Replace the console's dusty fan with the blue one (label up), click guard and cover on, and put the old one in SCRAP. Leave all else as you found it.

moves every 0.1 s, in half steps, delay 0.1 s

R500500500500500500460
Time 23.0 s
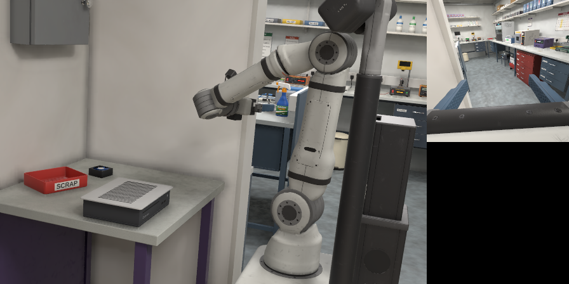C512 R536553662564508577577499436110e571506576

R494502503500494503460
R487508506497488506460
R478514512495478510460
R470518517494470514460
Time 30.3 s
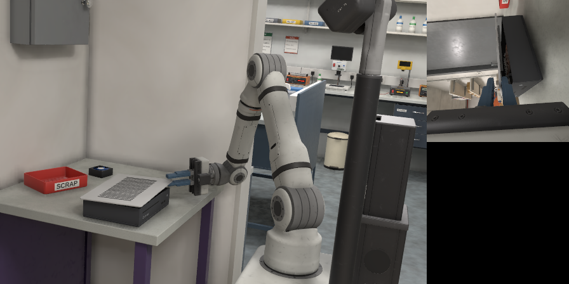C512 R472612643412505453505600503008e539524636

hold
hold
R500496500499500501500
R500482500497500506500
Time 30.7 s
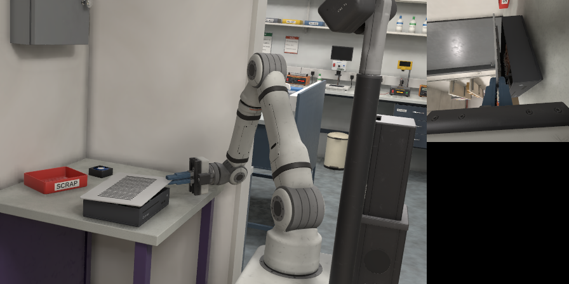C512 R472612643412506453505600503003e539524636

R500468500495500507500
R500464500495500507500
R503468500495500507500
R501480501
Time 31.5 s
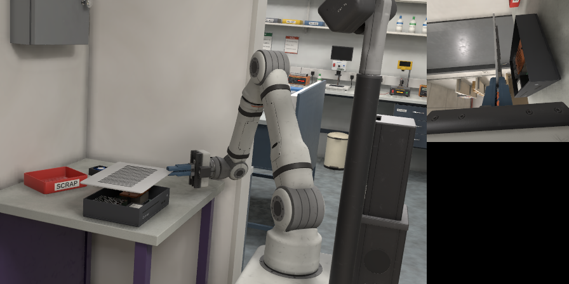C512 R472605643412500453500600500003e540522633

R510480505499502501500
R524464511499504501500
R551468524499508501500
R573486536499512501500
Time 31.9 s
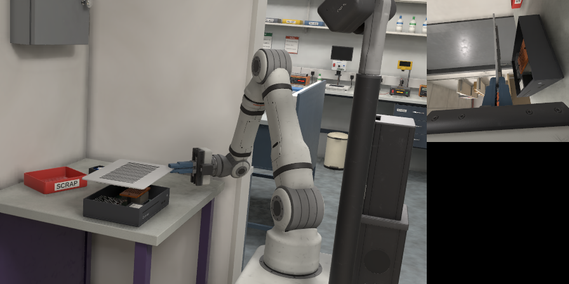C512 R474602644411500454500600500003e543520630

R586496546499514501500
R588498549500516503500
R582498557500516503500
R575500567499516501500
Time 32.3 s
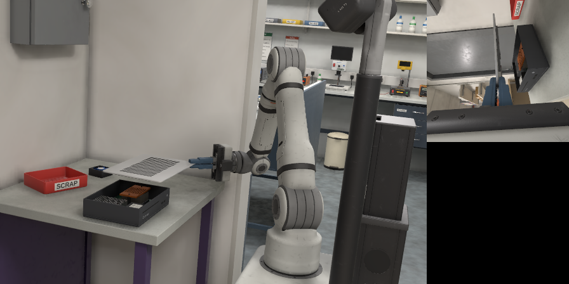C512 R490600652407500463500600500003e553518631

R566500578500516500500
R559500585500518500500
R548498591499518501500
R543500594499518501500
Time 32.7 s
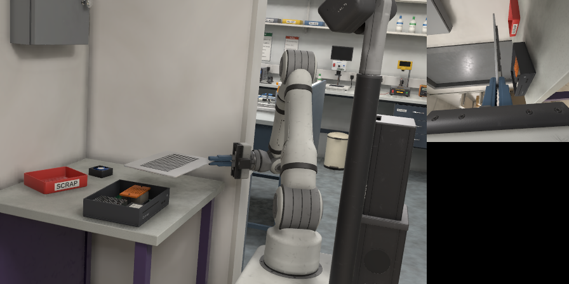C512 R504600667403500474500600500003e561520635

R540502597500518503500
R540508594500516503500
R532528579500514503500
R524548559499510501500
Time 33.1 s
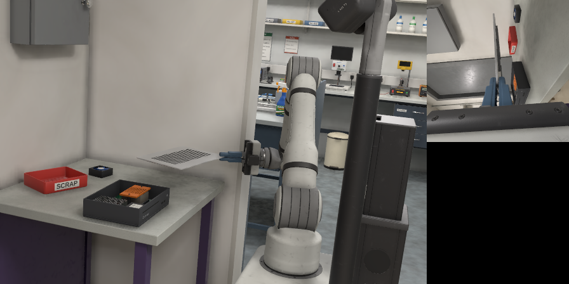C512 R512601686401500486500600500003e566525642

R511564533499506501500
R505568514
R500572503501502501500
R500570500
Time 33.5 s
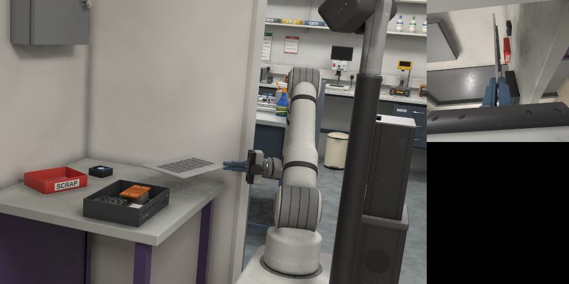C512 R515612695400500490500600499003e569534651

R500564500500500500500
R500556500499500499500
R500544500500500497500
R500534497500500497500
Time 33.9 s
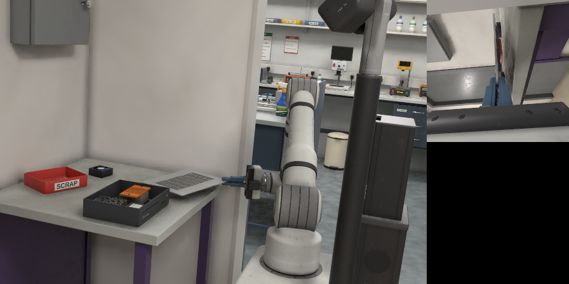C512 R515626695400501491501600500003e570542659

R500518497500500497500
hold
R500502500
hold
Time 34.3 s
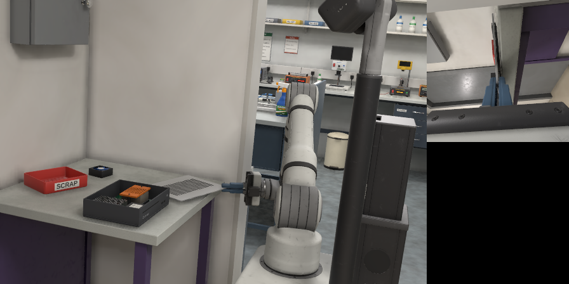C512 R515630695400501491502600499003e570545661

hold
R500502500502500496522
hold
hold
hold
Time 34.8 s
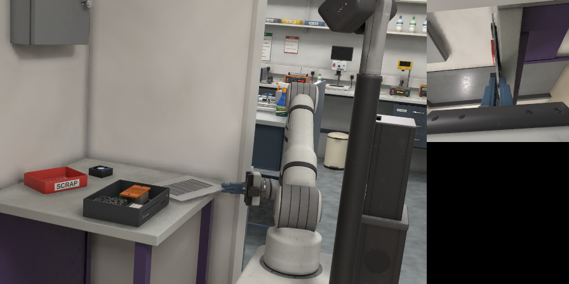C512 R515630695400502491502600500010e570545661

hold
hold
R508498500
R523498501
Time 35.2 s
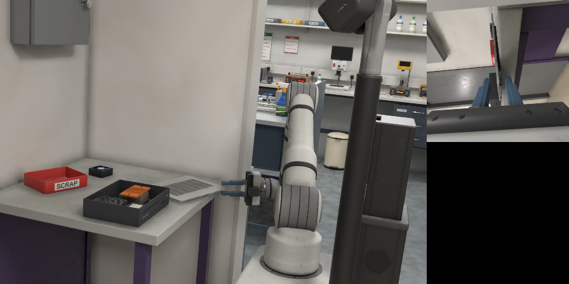C512 R515631695400503491503600500025e570544661

R535500503
R542500505
R534486504500500497500
R518462502501500489500
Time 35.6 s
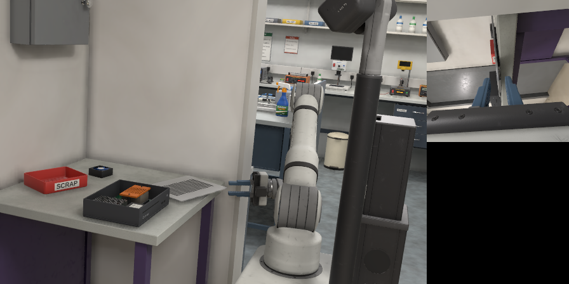C512 R523630695400504491504600500025e574545661

R500440494502502479540
R486432488503508470540
R474444478503514468540
R460466468503520468536
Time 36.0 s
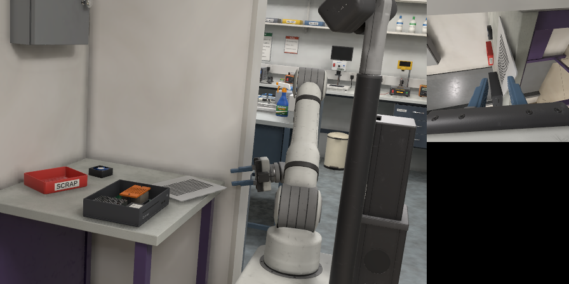C512 R522619694402519495519598501039e573532650

R454486461503522468500
R451496458506524468500
R448496455509522468500
R447496454510518466500
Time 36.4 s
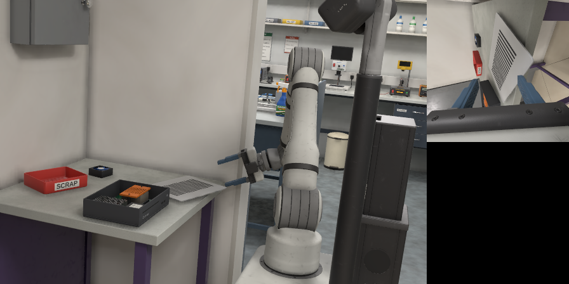C512 R513616686409541511541591499070e565517630

R446494449513516464500
R443494446516514464500
R438492441517512465500
R433490439518510467500
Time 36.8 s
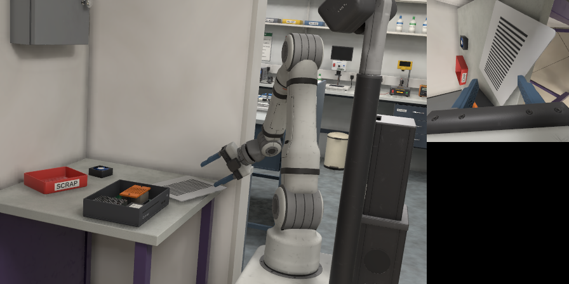C512 R501615675424560525562579502070e558508607

R429488435520510466500
R425486430521508467500
R423486424520506468500
R421486426517506468500
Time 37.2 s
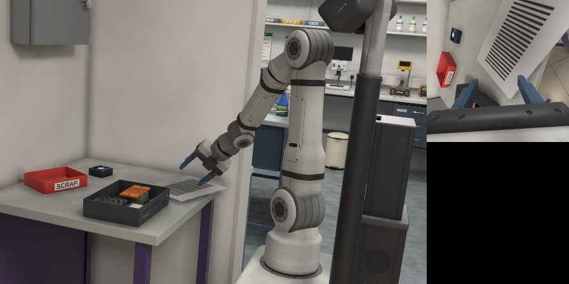C512 R487613662441571538579561507070e558505587

R420486424516508470500
R418486426514508471500
R421488423513512469500
R423488424511516468500
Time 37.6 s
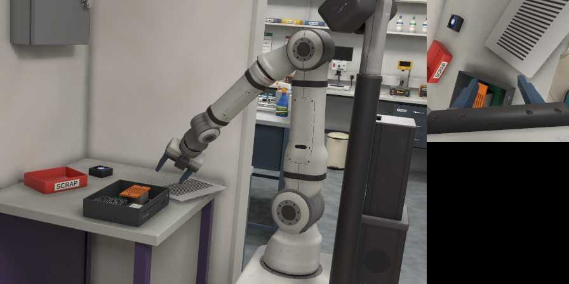C512 R471610646460577549590542508070e558505583

R424486426510520469500
R430486429508522471500
R436488433508526471500
R440488438507528472500
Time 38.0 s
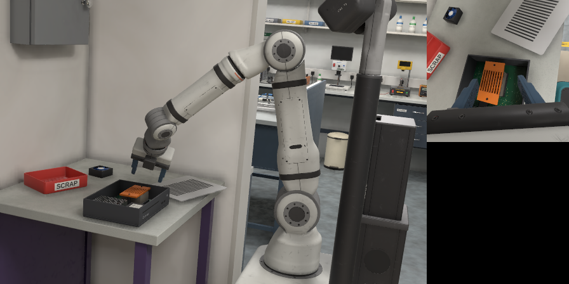C512 R457608631485579559598521496070e543507585

R445488442505530476500
R451488447505530479500
R460492456504526483500
R470496468502518487500
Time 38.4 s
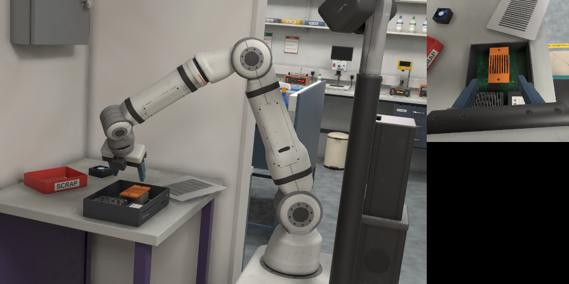C512 R446605619511577563597505477070e522513583

R484496482500510492500
hold
hold
hold
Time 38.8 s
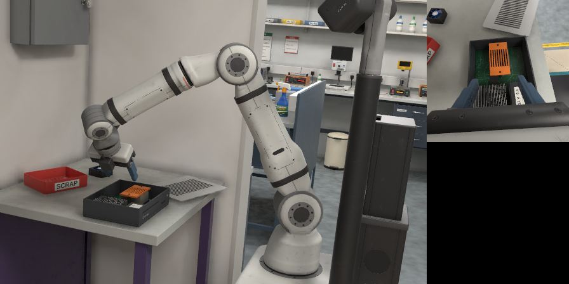C512 R443605616519576562596500471070e514517581

R500500500
R501502501
R505516509
R510530520
R514546533
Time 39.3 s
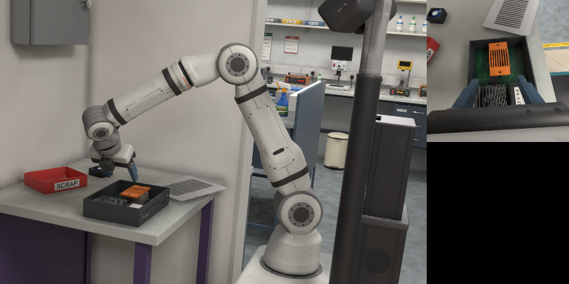C512 R444606616519576562596500471070e514517581

R515552537
R515550535
R513542529
R510532523
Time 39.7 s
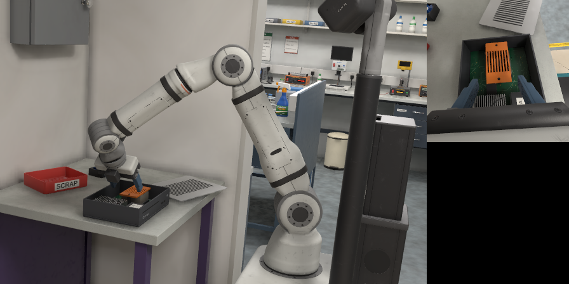C512 R446615623519576562596500470070e512518584

R508524520
R504512513
hold
hold
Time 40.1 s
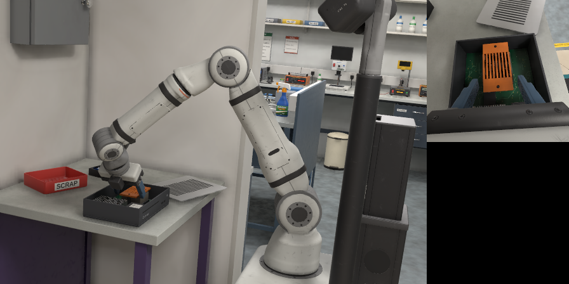C512 R448621627519576562596500471070e510519586

R501500499500500500460
R500500500500500500460
R500500500500500500460
R500500500500500500460
R500500500500500500460
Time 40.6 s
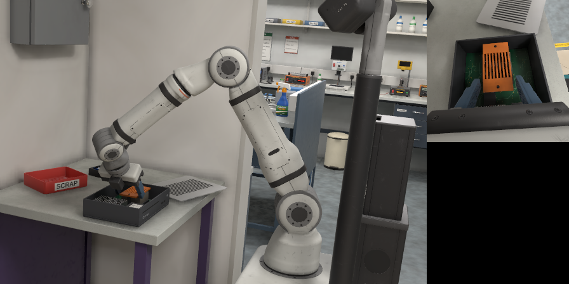C512 R448621627519576562596500471059e510519586

R501500499500500500490
R501498499500500500490
R501494499500500500490
R500488500
R500476500
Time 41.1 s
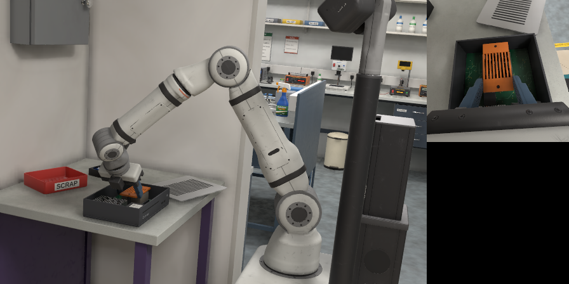C512 R448620627519576562596500471053e510519586

R500470500
R500464500
R500466500
R500476500
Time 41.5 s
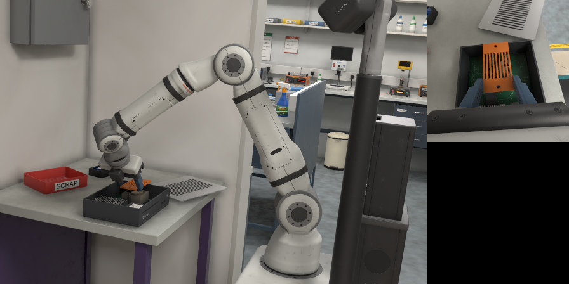C512 R448614627519576562596500471053e513518586

hold
hold
hold
R483482505
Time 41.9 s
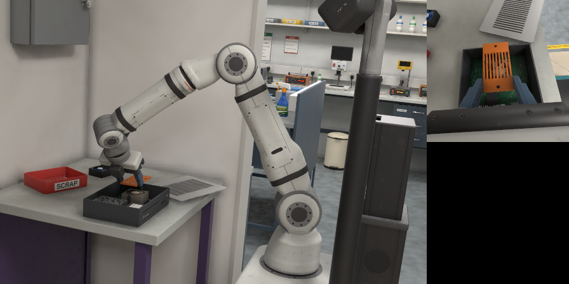C512 R448612627519576562596500471053e514517585

R463464510
R434452517
R416456520
R400478524
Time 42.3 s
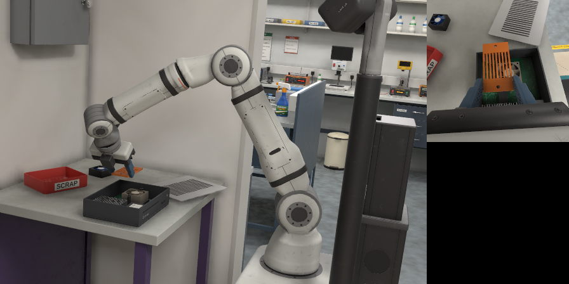C512 R439605629519576562596500471053e511518586

R396508525
R401542525
R410566523
R423582519
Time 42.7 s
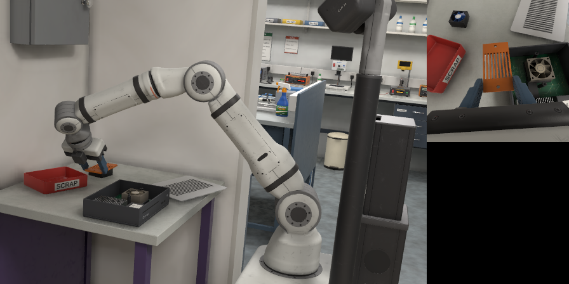C512 R418608634520576562595499470053e496530589

R433588515
R451582512
R467570508
R483552505
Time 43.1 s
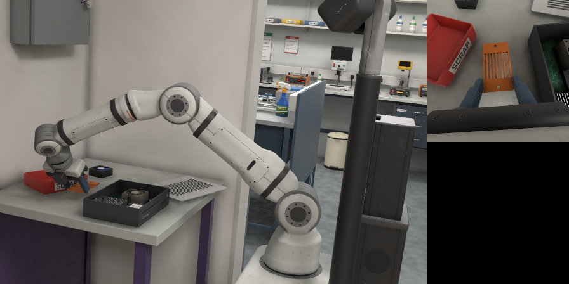C512 R406625637520576562596500470053e482545591

R491538502
R499522501
hold
hold
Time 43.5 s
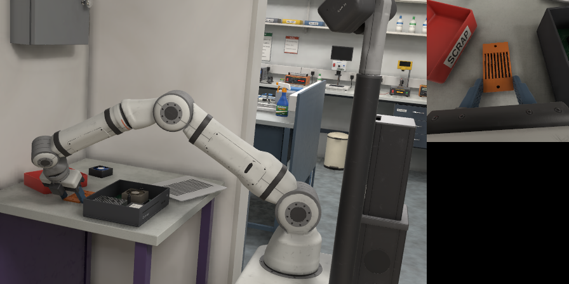C512 R404631638519576562596500471053e478550592

R501500499500500500517
hold
hold
hold
hold
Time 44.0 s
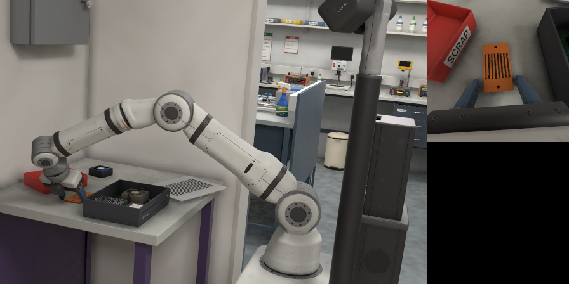C512 R404631637519576562596500471069e478550592

hold
R500498500
R498480489
R495458477500500500508
R506432465
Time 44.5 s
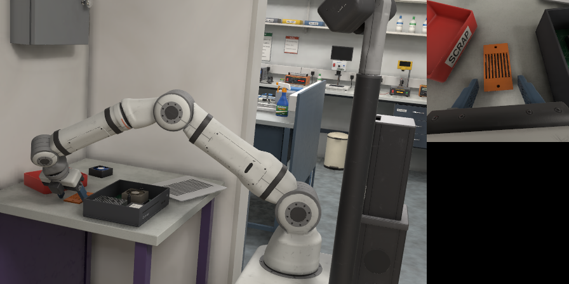C512 R404629636519576562596500471070e478550591

R523418466
R548414472
R566422480
R581434485
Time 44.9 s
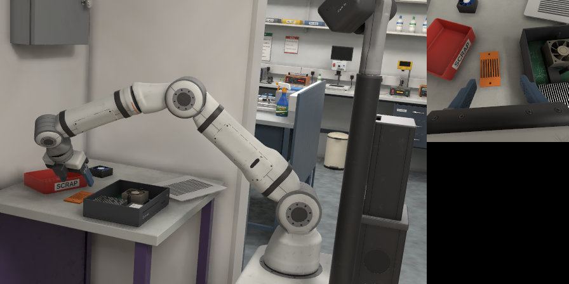C512 R410614630519576562596500471078e485541588

R590446486
R598464486
R601482486
R595502486
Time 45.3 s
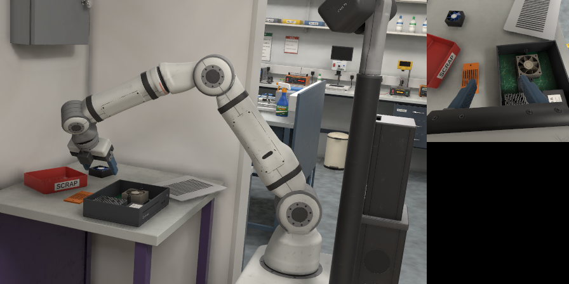C512 R429604627519576562596500471078e501525586

R586514487
R564520490
R543518493
R521512497
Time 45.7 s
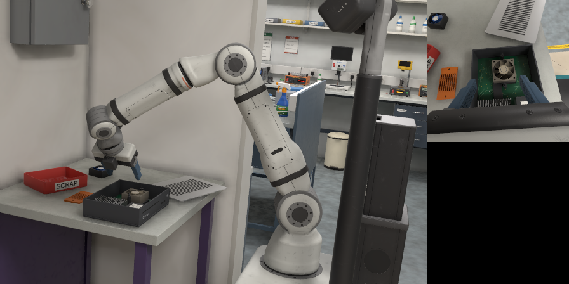C512 R444607625519576562596500471078e514517585

hold
R500500500500502500500
hold
hold
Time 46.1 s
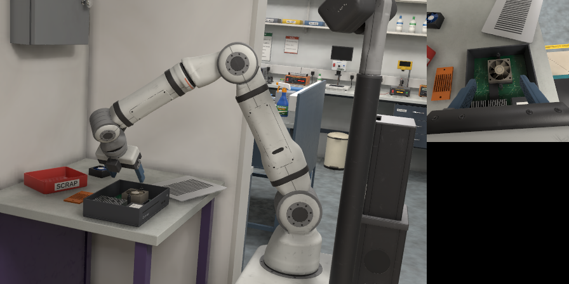C512 R446608625519576562595500470078e515516584

R507516510
R512532522
R514548533
R515552535
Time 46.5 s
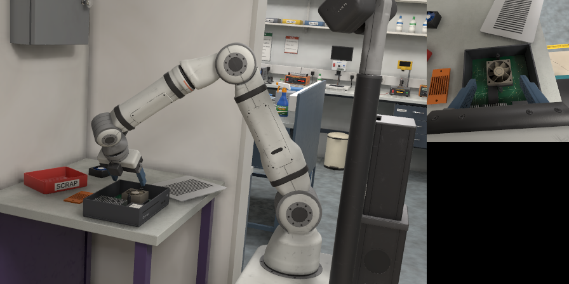C512 R447612628520576562595500470078e514517585

R514548533
R513540529
R509532524
R508524520
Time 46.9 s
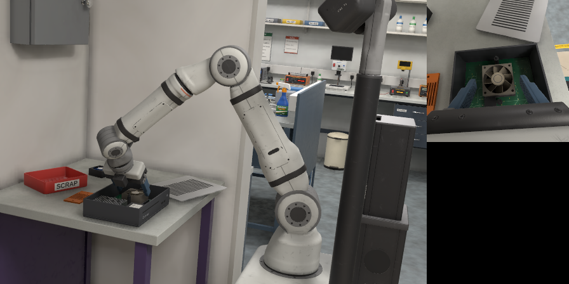C512 R450621634520576562595500470078e511519588

R504514510
R501504504
hold
R500498500500498500460
R500500500500498500460
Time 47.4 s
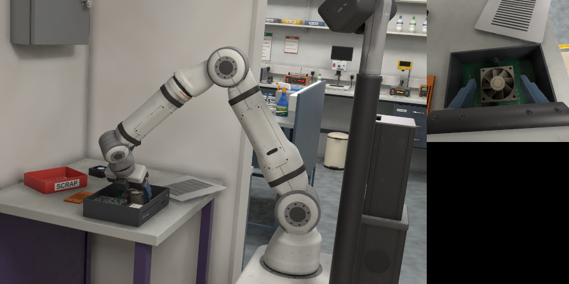C512 R451624636520576562595500470078e510520590

R500500500500500500460
R500500500
R500500500500500500460
R501500499500500500460
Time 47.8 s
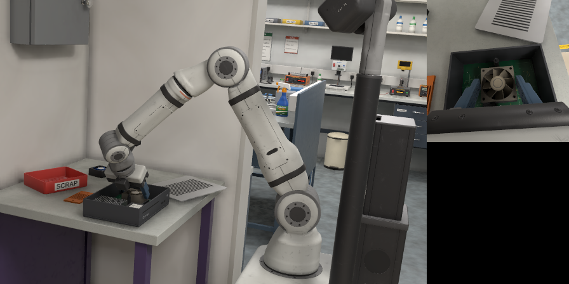C512 R451624636519576562595500470060e510520590

R500496500500500500490
R500486500500500500490
R500472500500500500490
R500456500
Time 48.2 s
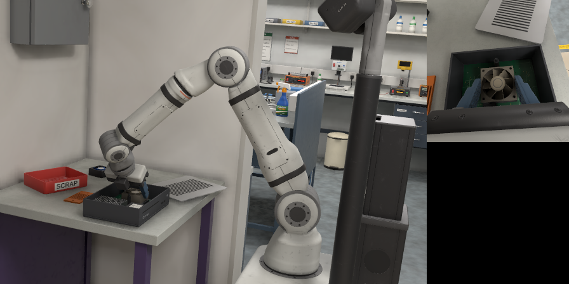C512 R451623636519576562596500470059e510519590

R500444500
R500446500
R503456500
R500476500
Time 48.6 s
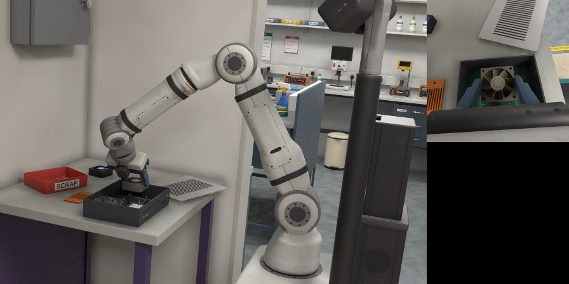C512 R451613636519576562596500470059e515517589

R500490500
hold
hold
R492492521500494500500
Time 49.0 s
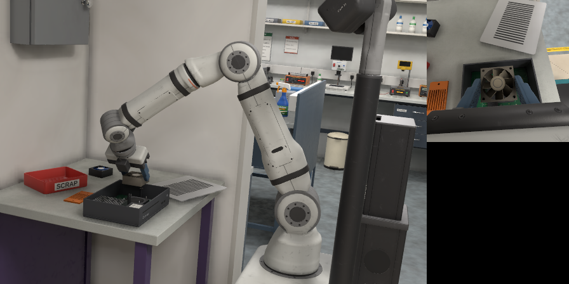C512 R450610636519576562595500470059e517516589

R482484546500488500500
R474478572500482500500
R466480588500478500500
R462488597500474500500
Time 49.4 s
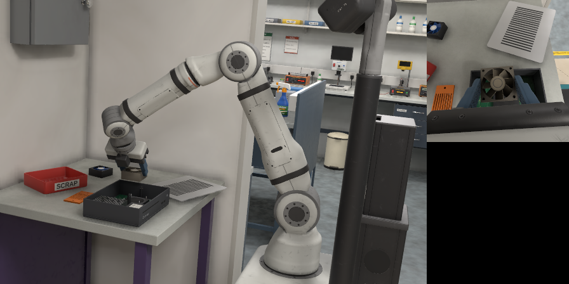C512 R447608644515576563597500477059e517516591

R460500602500472500500
R460514599501472501500
R460526599501472501500
R460536596501474501500
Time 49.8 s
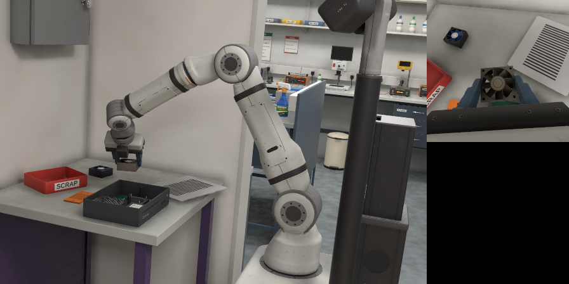C512 R439607664503576564600500495059e514518599

R463546593500474500500
R466554585501476499500
R470558577501478501500
R475556558501484501500
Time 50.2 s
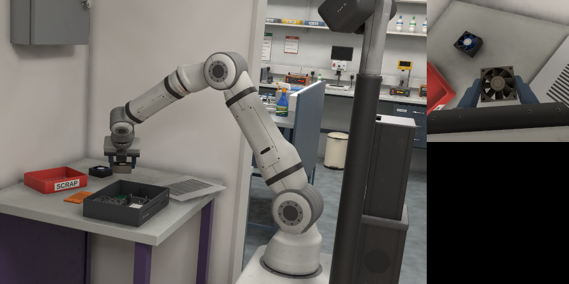C512 R432616683492576564599499513059e508525609

R483552540501488501500
R489542521500492500500
R497534508
R500518503
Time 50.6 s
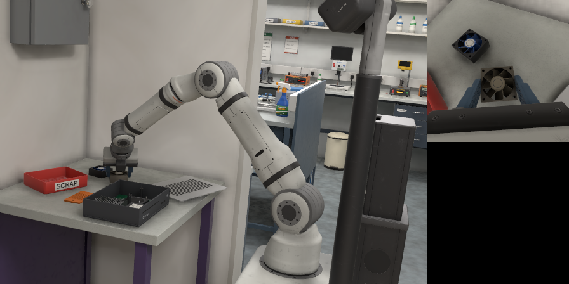C512 R428627692486576563598500522059e503531616

R500508500
hold
hold
R500502500500500500519
hold
